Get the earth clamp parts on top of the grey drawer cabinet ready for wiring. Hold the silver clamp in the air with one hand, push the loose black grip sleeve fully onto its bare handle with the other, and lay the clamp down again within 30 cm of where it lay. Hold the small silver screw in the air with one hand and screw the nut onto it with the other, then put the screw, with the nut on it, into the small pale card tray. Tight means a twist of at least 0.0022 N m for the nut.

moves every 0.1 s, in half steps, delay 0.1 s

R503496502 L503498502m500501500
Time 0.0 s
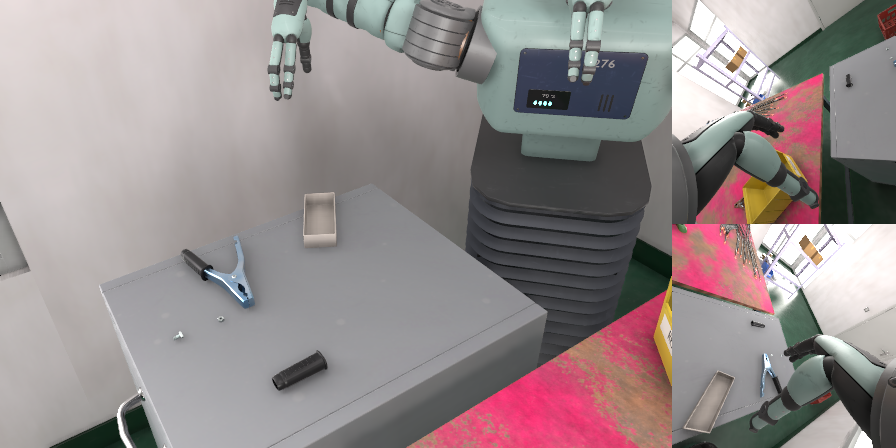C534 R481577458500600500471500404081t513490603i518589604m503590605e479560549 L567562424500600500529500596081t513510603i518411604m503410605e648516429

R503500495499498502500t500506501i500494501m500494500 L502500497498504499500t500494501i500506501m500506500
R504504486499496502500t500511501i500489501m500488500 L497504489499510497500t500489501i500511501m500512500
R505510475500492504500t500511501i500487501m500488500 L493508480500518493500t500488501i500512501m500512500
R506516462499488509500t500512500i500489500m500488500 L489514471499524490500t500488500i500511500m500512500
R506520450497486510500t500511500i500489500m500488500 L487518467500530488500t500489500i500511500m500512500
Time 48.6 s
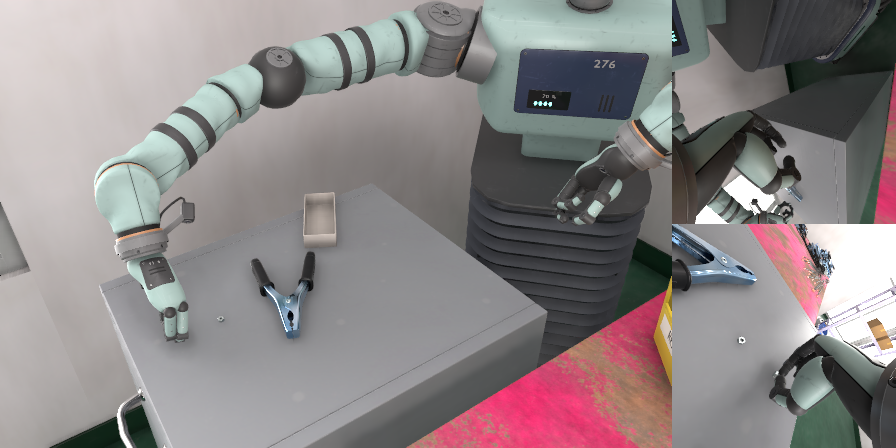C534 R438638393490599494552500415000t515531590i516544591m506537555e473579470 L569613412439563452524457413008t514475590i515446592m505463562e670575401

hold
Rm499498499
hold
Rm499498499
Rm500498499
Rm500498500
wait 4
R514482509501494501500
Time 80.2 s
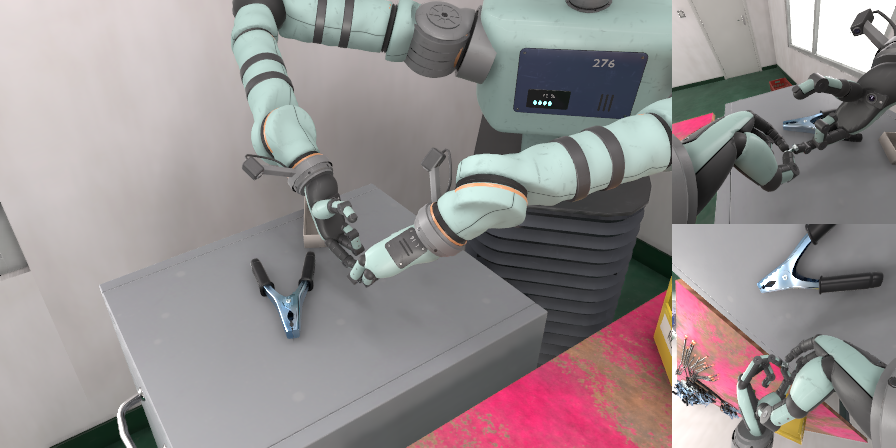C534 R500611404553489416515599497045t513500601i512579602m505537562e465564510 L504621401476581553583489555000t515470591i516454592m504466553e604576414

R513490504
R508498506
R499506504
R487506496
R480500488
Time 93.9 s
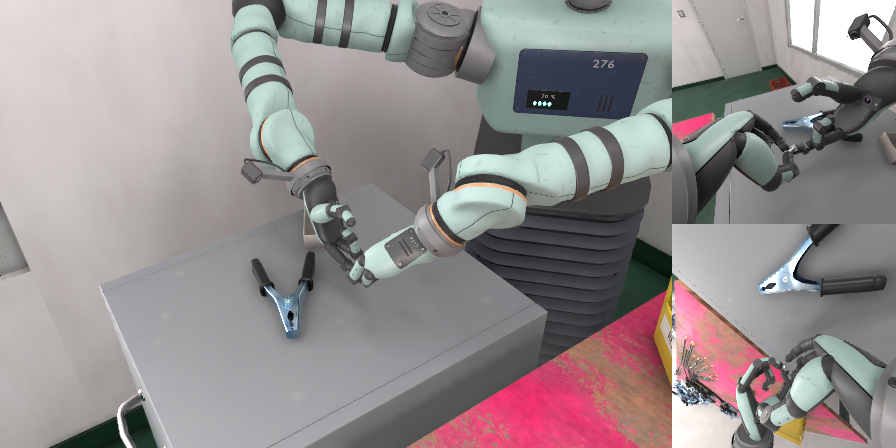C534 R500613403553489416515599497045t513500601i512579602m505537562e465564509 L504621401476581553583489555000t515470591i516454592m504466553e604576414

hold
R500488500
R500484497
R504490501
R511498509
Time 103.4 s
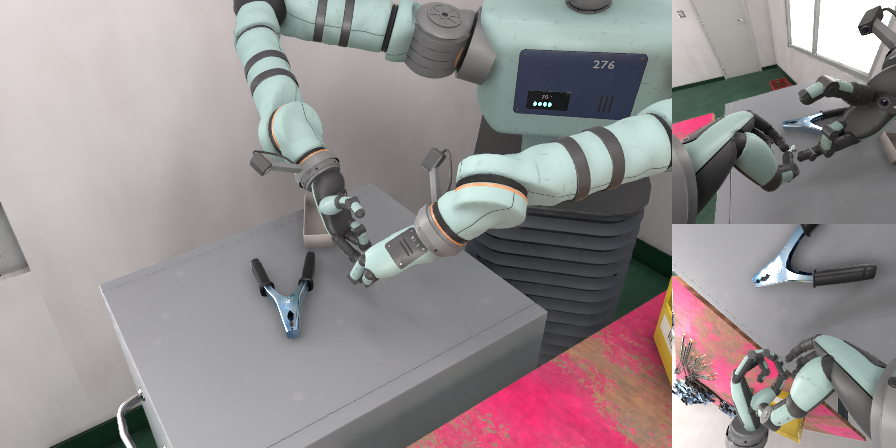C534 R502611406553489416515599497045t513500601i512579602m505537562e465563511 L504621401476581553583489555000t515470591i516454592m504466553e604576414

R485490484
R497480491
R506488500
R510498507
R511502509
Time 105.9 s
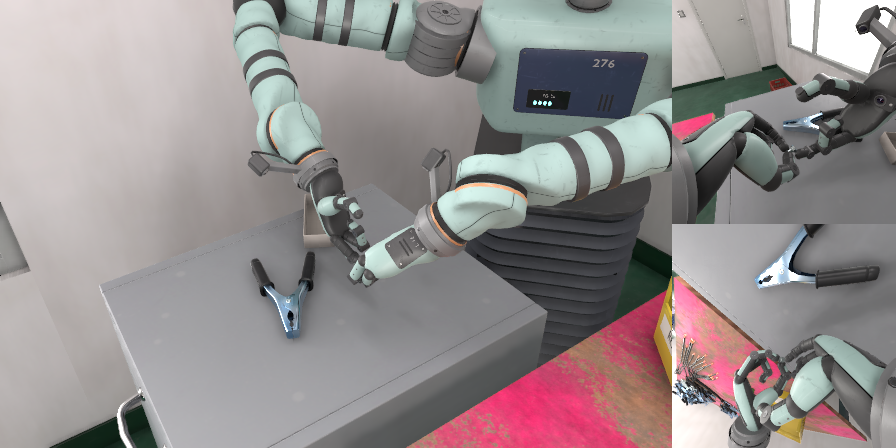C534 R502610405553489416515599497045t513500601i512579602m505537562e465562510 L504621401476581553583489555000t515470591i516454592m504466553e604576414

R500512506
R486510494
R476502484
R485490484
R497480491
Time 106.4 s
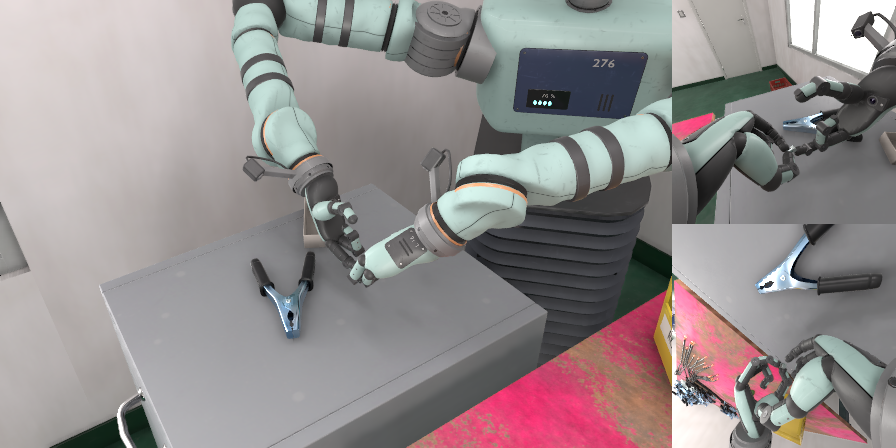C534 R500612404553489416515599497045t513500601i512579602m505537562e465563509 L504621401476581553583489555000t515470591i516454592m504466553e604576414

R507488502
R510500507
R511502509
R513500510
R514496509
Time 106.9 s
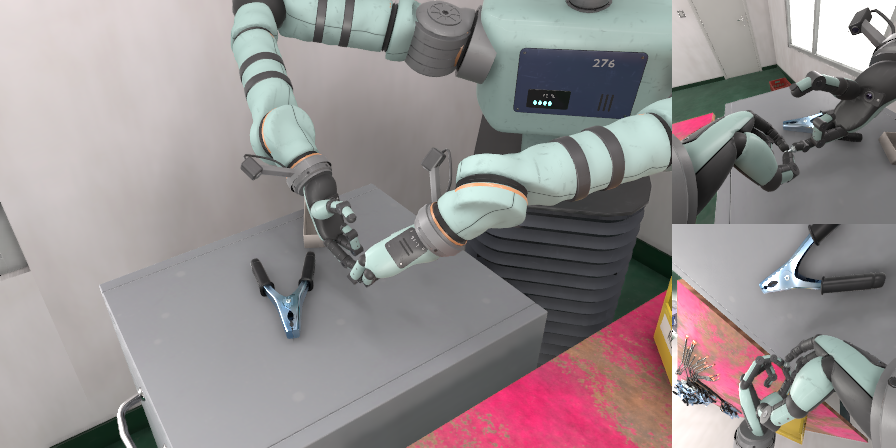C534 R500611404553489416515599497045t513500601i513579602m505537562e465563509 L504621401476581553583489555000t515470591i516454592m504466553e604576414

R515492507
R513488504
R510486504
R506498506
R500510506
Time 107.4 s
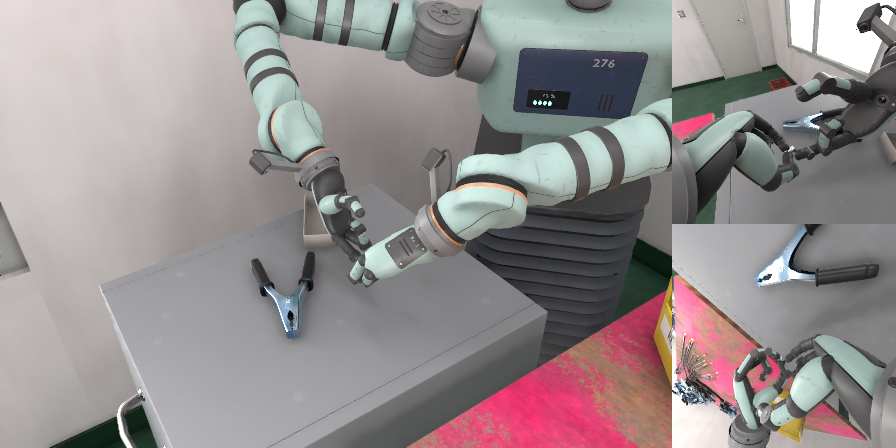C534 R503610405553489416515599497045t513500601i512579602m505537562e465562511 L504621401476581553583489555000t515470591i516454592m504466553e604576414

R486510494
R476502484
R485490484
R497482491
R506488500
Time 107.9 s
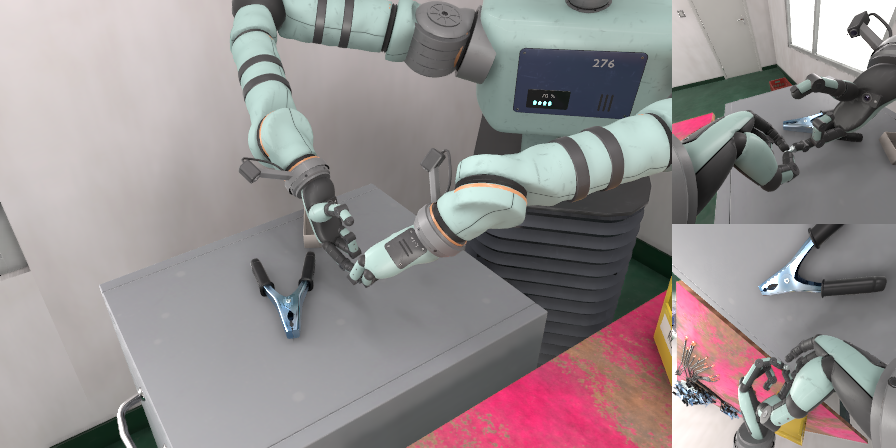C534 R499612403553489416515599497045t513500601i512579602m505537562e465564509 L504621401476581553583489555000t515470591i516454592m504466553e604576414

R510498507
R513502510
R513500510
R514496509
R515492507
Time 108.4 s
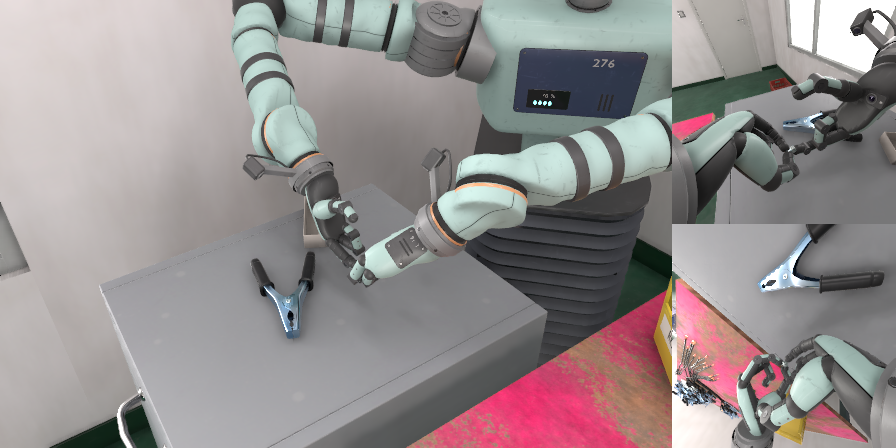C534 R501611404553489416515599497045t513500601i512579602m505537562e465563510 L504621401476581553583489555000t515470591i516454592m504466553e604576414

R511486506
R510486504
R506500506
R500512506
R486510494
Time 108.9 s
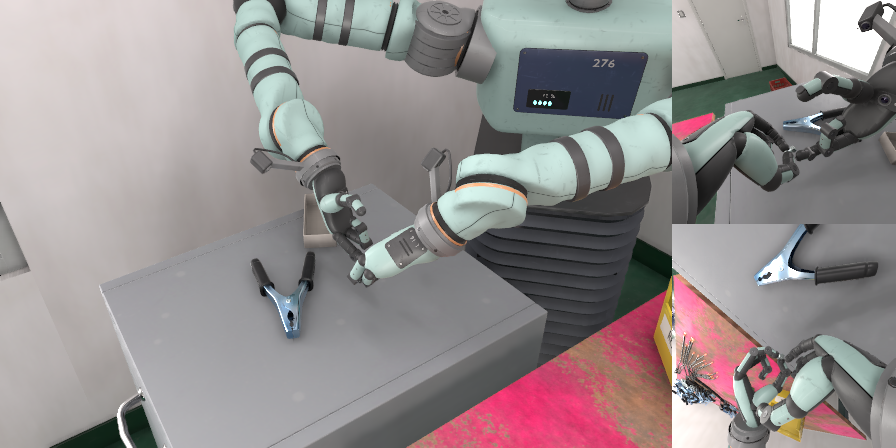C534 R503610405553489416515599497045t513500601i512579602m505537562e465563511 L504621401476581553583489555000t515470591i516454592m504466553e604576414

R475504485
R483500488
hold
hold
hold
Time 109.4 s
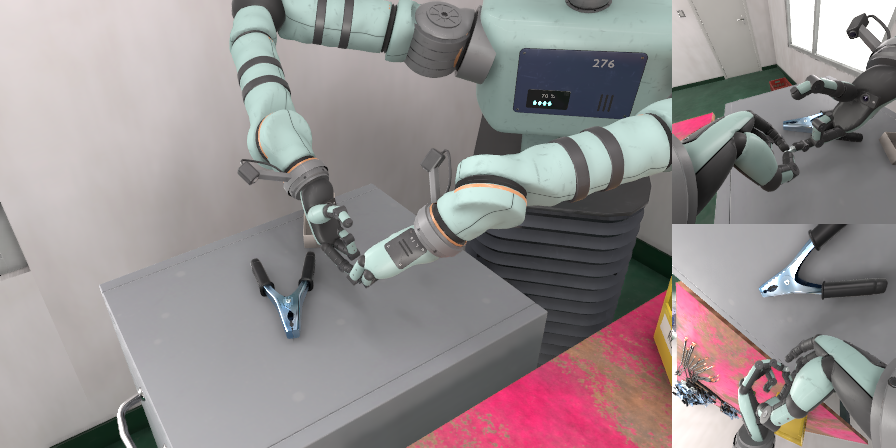C534 R499613403553489416515599497045t513500601i512579602m505537562e465564509 L504621401476581553583489555000t515470591i516454592m504466553e604576414

R504486499
R504480496
R506488500
R508500506
R511502509
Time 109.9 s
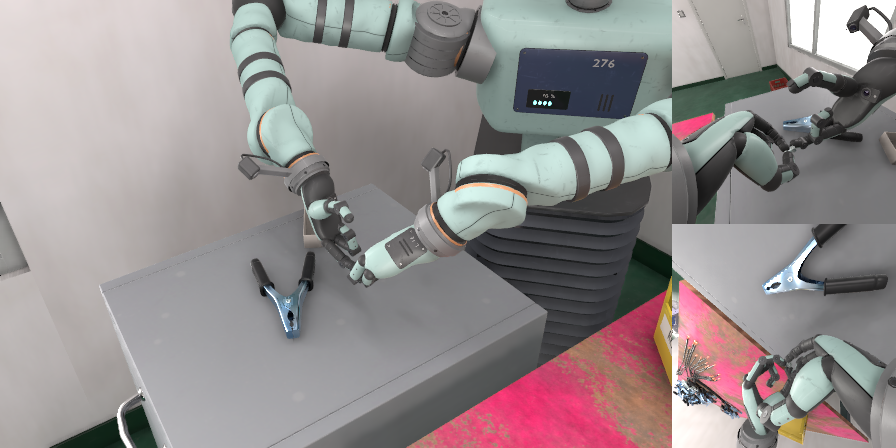C534 R499611403553489416515599497045t513500601i512579602m505537562e465563509 L504621401476581553583489555000t515470591i516454592m504466553e604576414

R514500509
R514496509
R514490509
R511486506
R510486504
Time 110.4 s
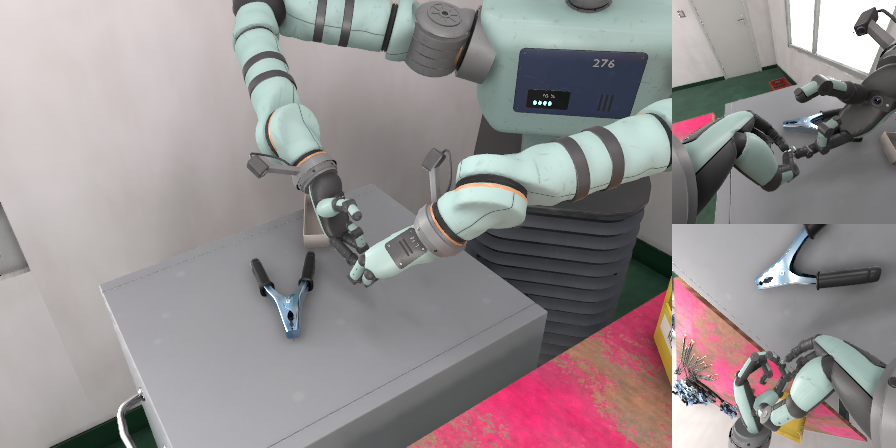C534 R502611405553489416515599497045t513500601i512579602m505537562e465563510 L504621401476581553583489555000t515470591i516454592m504466553e604576414

R507498504
R500512506
R486512494
R476502484
R485490484
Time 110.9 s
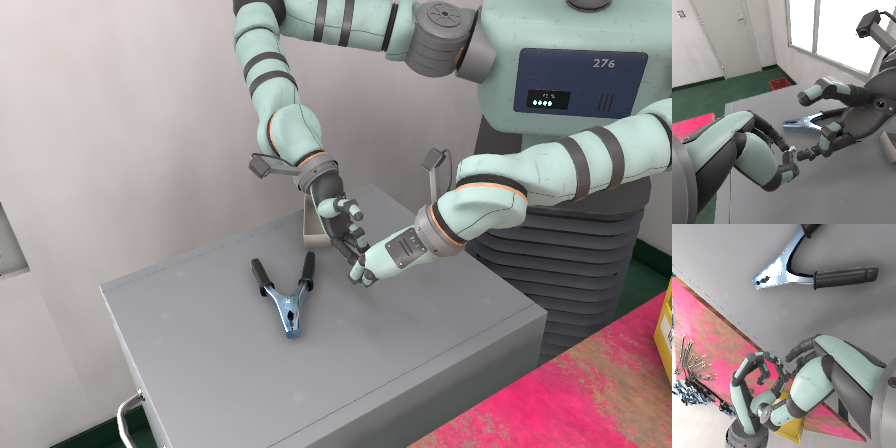C534 R501612405553489416515599497045t513500601i512579602m505537562e465563510 L504621401476581553583489555000t515470591i516454592m504466553e604576414

R497482491
R507488502
R510498507
R511502509
R511500509
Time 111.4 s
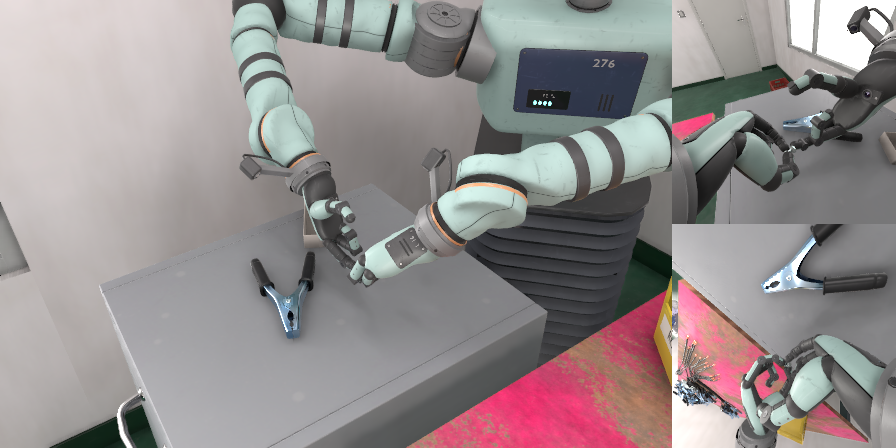C534 R500611403553489416515599497045t513500601i513579602m505537562e465564509 L504621401476581553583489555000t515470591i516454592m504466553e604576414

R514496509
R515492507
R513486507
R510486504
R506500506
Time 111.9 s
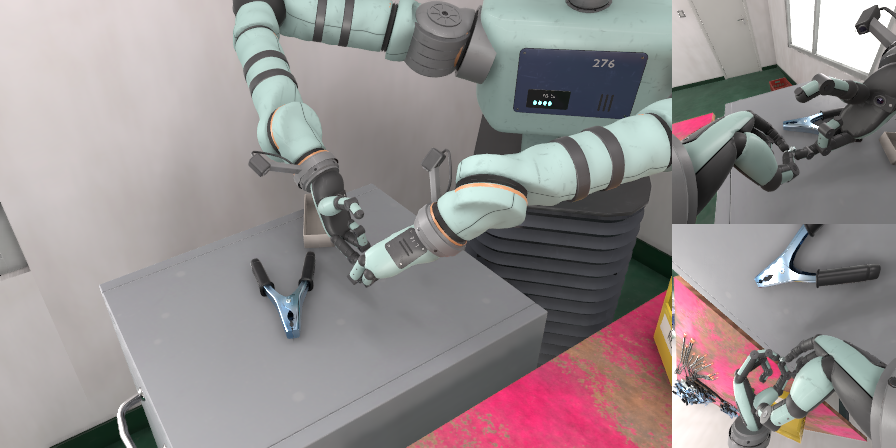C534 R502610405553489416515599497045t513500601i512579602m505537562e465563510 L504621401476581553583489555000t515470591i516454592m504466553e604576414

R500512506
R486510494
R476502484
R485490484
R497482491
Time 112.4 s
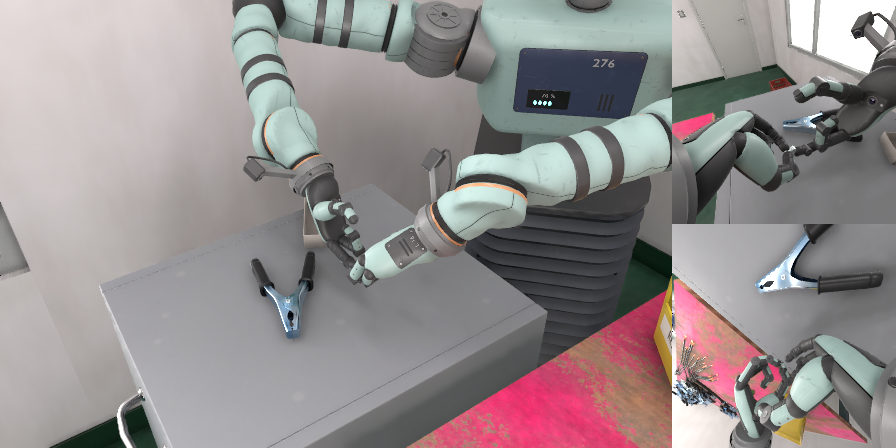C534 R500612404553489416515599497045t513500601i512579602m505537562e465564509 L504621401476581553583489555000t515470591i516454592m504466553e604576414

R506488500
R510498507
R513502510
R513500510
R513496507
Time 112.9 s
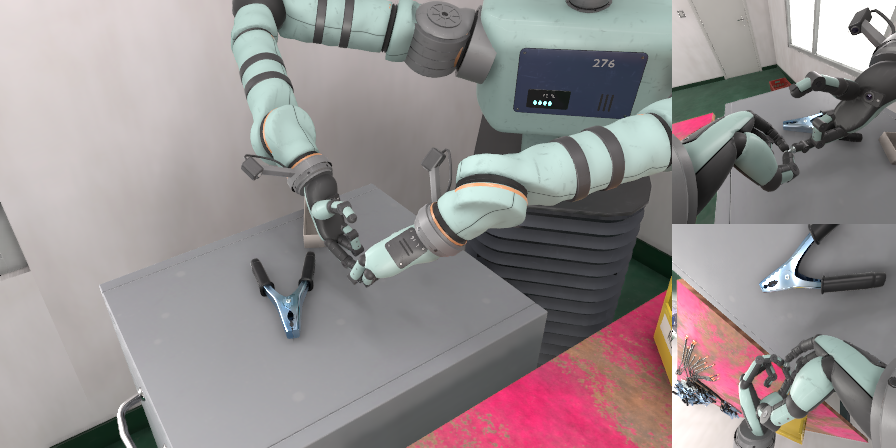C534 R500611404553489416515599497045t513500601i513579602m505537562e465564509 L504621401476581553583489555000t515470591i516454592m504466553e604576414

R515492507
R514488506
R510486504
R506498506
R498512507
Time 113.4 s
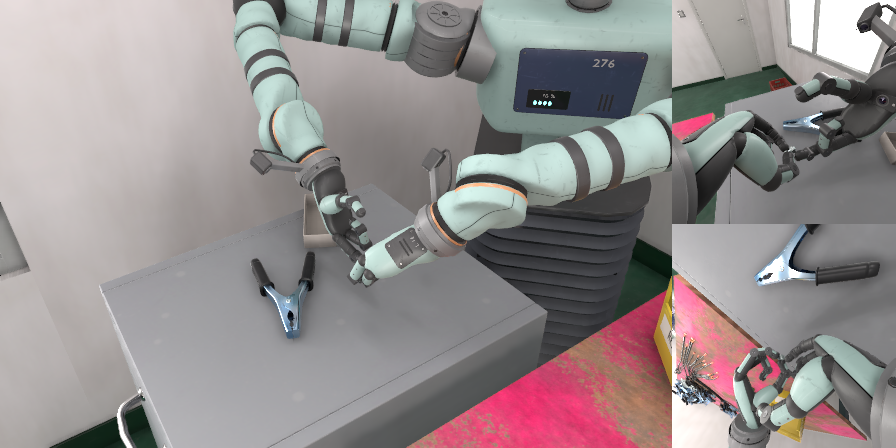C534 R503610405553489416515599497045t513500601i512579602m505537562e465563511 L504621401476581553583489555000t515470591i516454592m504466553e604576414

R485510496e500504483
R476502484
R485490484
R497482491
R506488500
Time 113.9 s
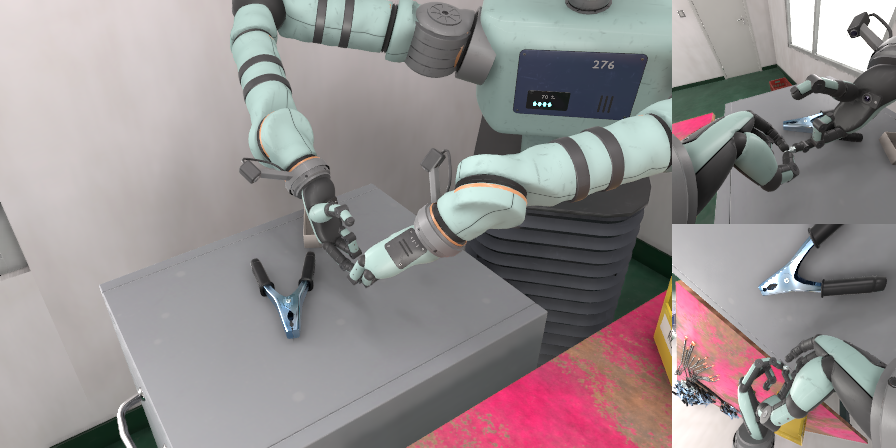C534 R499612403553489416515599497045t513500601i512579602m505537562e465563509 L504621401476581553583489555000t515470591i516454592m504466553e604576414

R511498506
R513502510
R513500510
R513496507
R514492506
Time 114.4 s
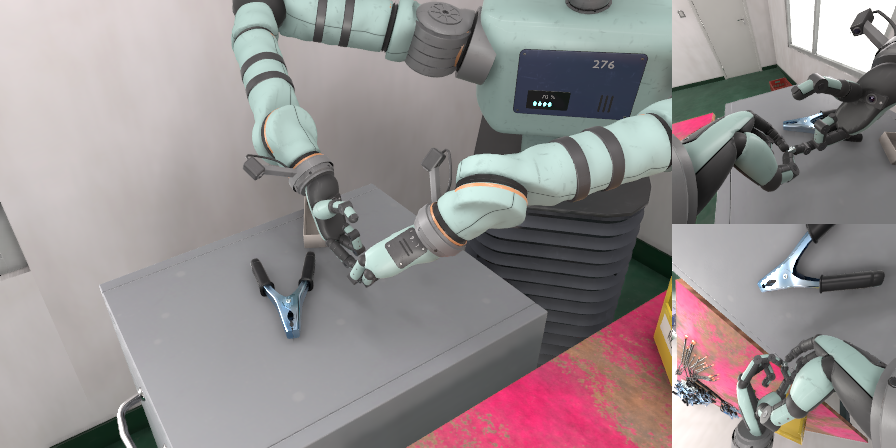C534 R501611404553489416515599497045t513500601i512579602m505537562e465563509 L504621401476581553583489555000t515470591i516454592m504466553e604576414

R513488507
R511486506i500500501
R506498506
R499510504
R486510494
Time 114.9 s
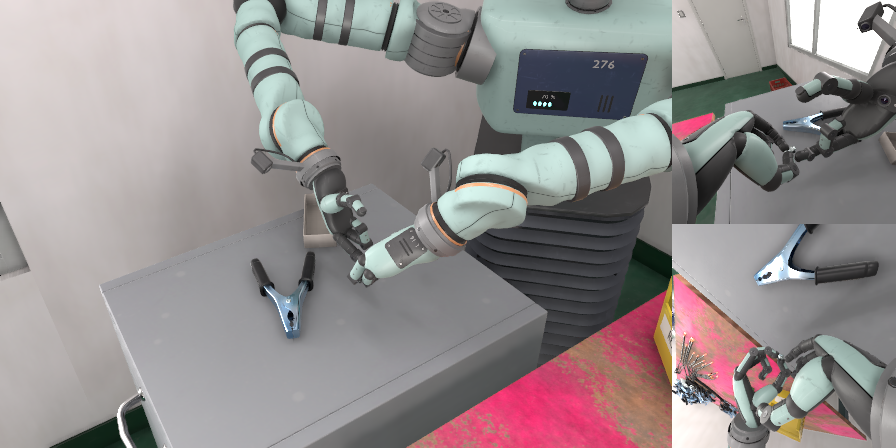C534 R503611405553489416515599497045t513500601i512579602m505537562e465562510 L504621401476581553583489555000t515470591i516454592m504466553e604576414

R476502484i500500499
R485490484
R499482493
R507488502
R510498507
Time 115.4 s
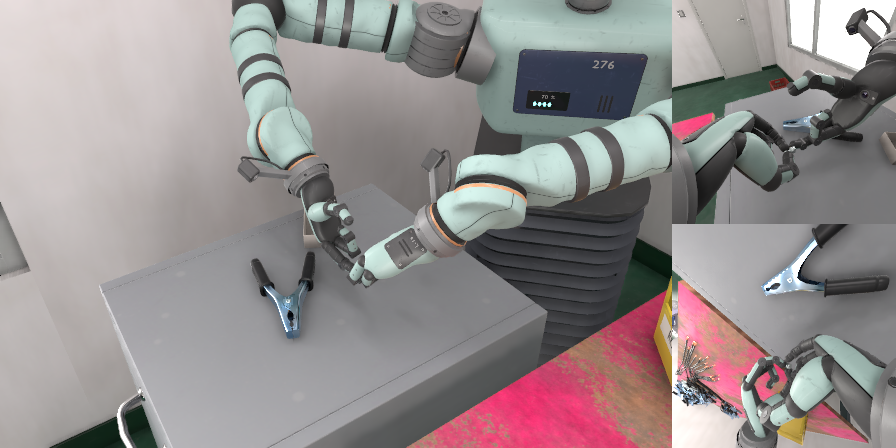C534 R499611402553489416515599497045t513500601i512579602m505537562e465563509 L504621401476581553583489555000t515470591i516454592m504466553e604576414

R511502509
R513500507
R514496509
R514492509
R511488506i500499501
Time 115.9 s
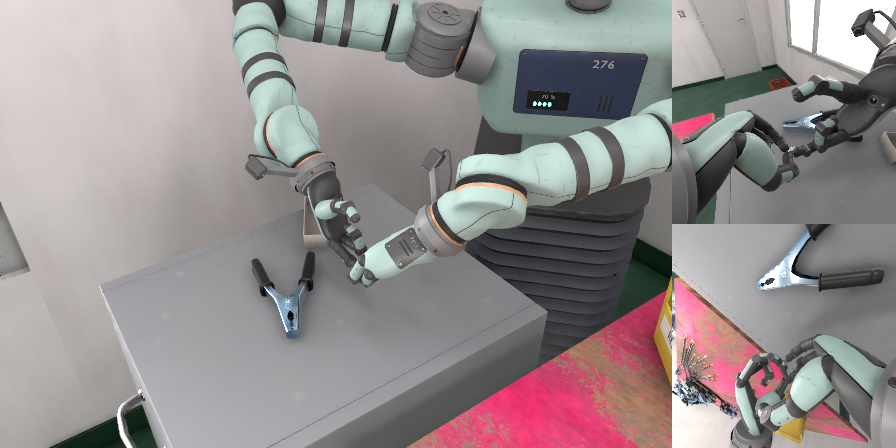C534 R501611404553489416515599497045t513500601i512579601m505537562e465563510 L504621401476581553583489555000t515470591i516454592m504466553e604576414

R510486504
R506498506
R500512506
R487510496
R476504484
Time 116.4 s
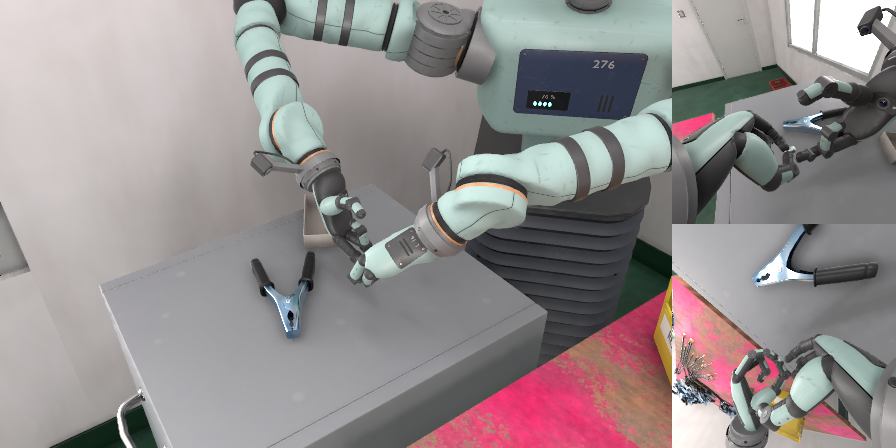C534 R503612406553489416515599497045t513500601i512578602m505537562e465563510 L504621401476581553583489555000t515470591i516454592m504466553e604576414

R483500488
hold
hold
hold
R503486497
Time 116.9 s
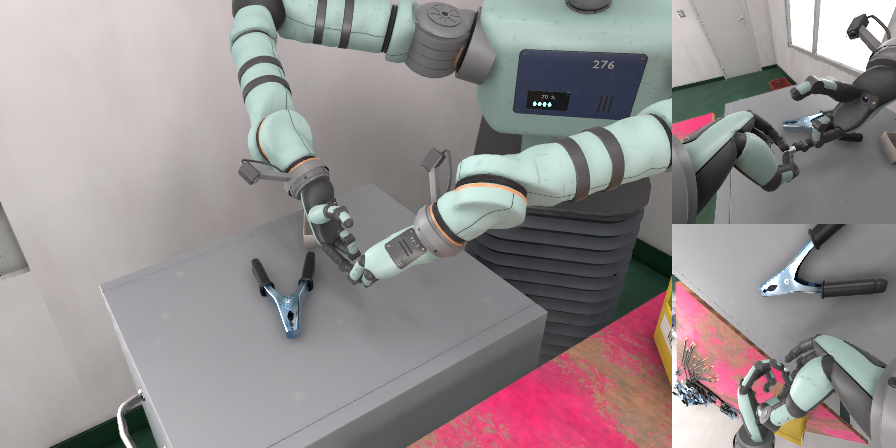C534 R499613403553489416515599497045t513500601i512578602m505537562e465564509 L504621401476581553583489555000t515470591i516454592m504466553e604576414

R503480494
R507488499
R511500506
R513502510
R513500510i500500499
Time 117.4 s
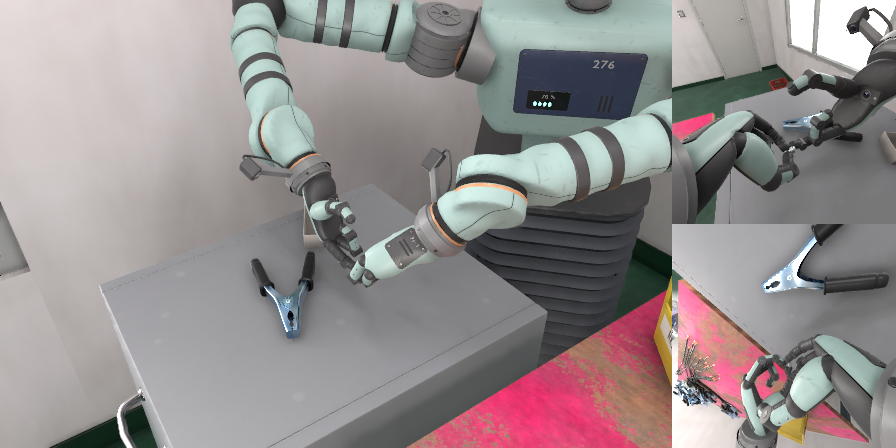C534 R500611403553489416515599497045t513500601i513578602m505537562e465563509 L504621401476581553583489555000t515470591i516454592m504466553e604576414

R514496509 Lt500495498
R513492507i500500499
R511488506
R510486504 Lt501495498
R506498506i500500501
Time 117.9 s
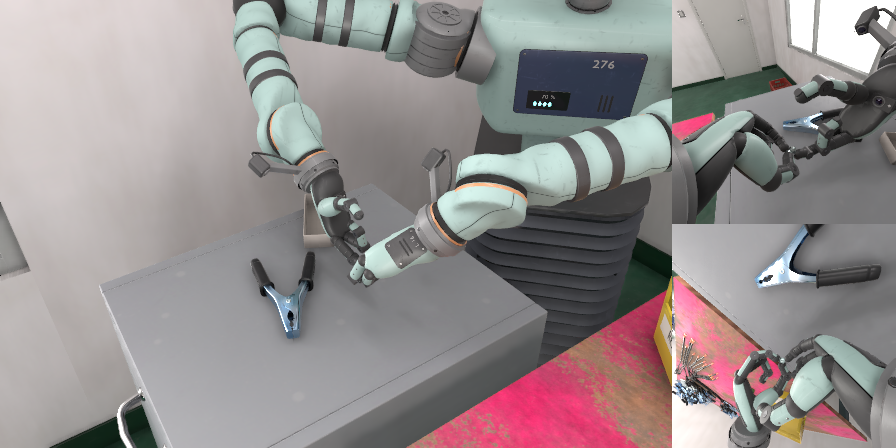C534 R502611405553489416515599497045t513500601i513579601m505537562e465563510 L504621401476581553583489555000t515470591i516455592m504466553e604576414

R500510506
R487510496
R476502484
R485490484
R497482491
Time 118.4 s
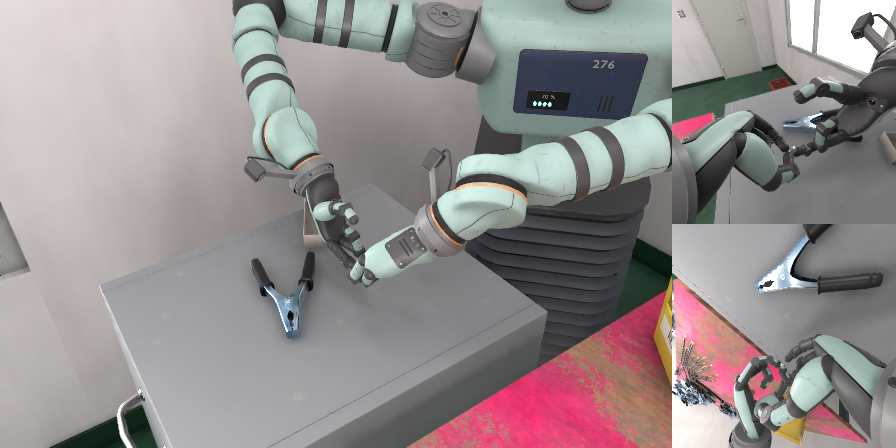C534 R500612404553489416515599497045t513500601i513579602m505537562e465564509 L504621401476581553583489555000t515470591i516455592m504466553e604576414

R506488500
R511498506
R513502510
R511500509
R513496507
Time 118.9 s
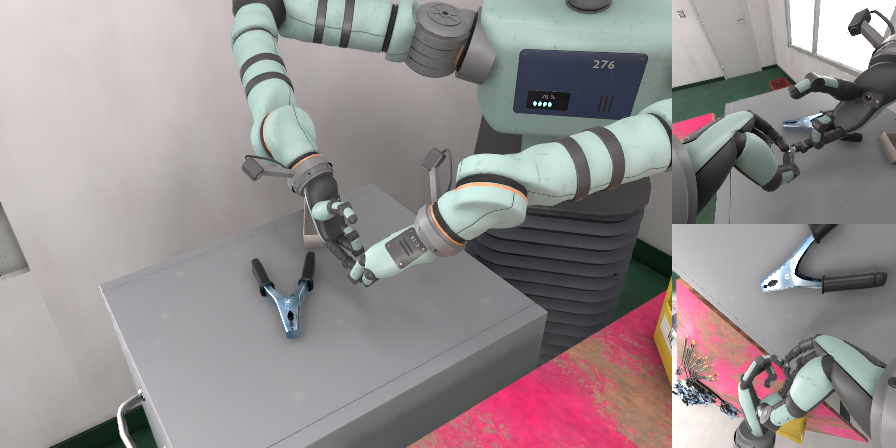C534 R500611403553489416515599497045t513500601i513579602m505537562e465563509 L504621401476581553583489555000t515470591i516455592m504466553e604576414

R515492507
R513486507
R510486504i499499499
R506500506
R500512506
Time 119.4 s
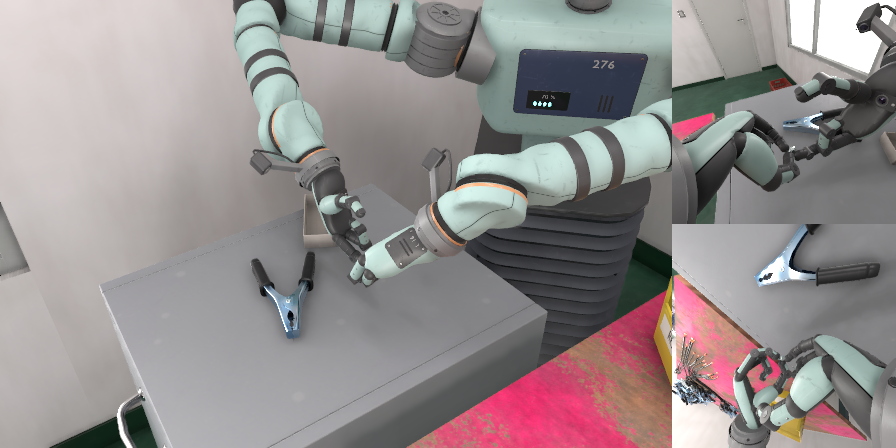C534 R503610405553489416515599497045t513500601i513579602m505537562e465563510 L504621401476581553583489555000t515470591i516455592m504466553e604576414

R486510494
R476502484
R485490487i501500501
R499480493
R507488499
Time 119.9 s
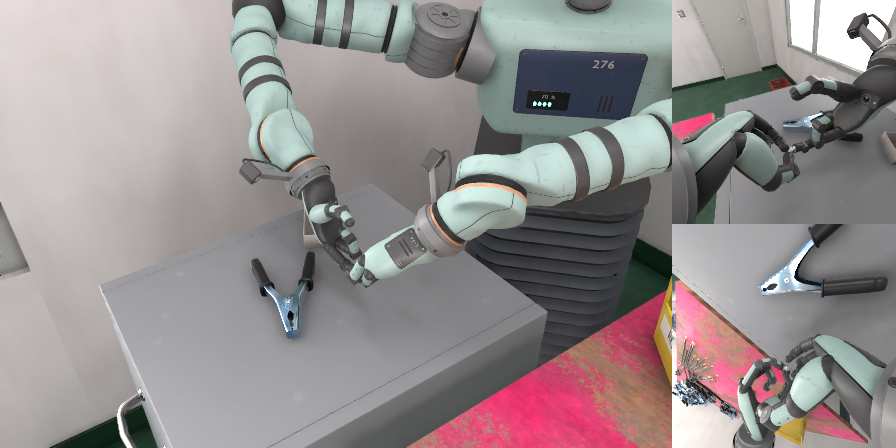C534 R499612403553489416515599497045t513500601i512578601m505537562e465564509 L504621401476581553583489555000t515470591i516455592m504466553e604576414

R510500504
R511502509
R513500510
R514496509
R514492509i499500499
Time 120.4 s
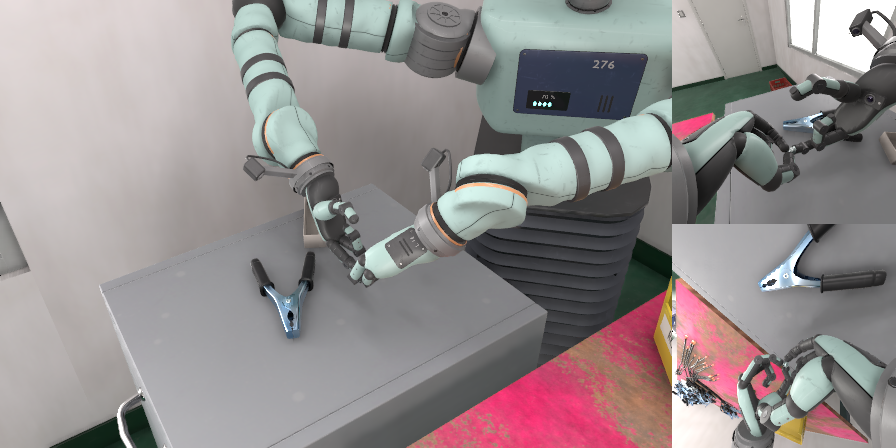C534 R501612404553489416515599497045t513500601i513579602m505537562e465563509 L504621401476581553583489555000t515470591i516455592m504466553e604576414

R511488506
R510486504
R506498506
R500510506
R487510496i500500501
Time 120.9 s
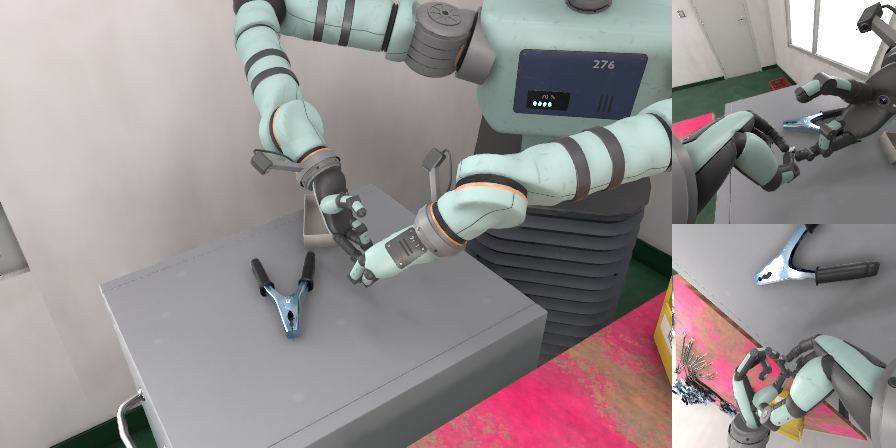C534 R503611405553489416515599497045t513500601i512579601m505537562e465563510 L504621401476581553583489555000t515470591i516455592m504466553e604576414

R476504484
R485500487
hold
hold
R503494503
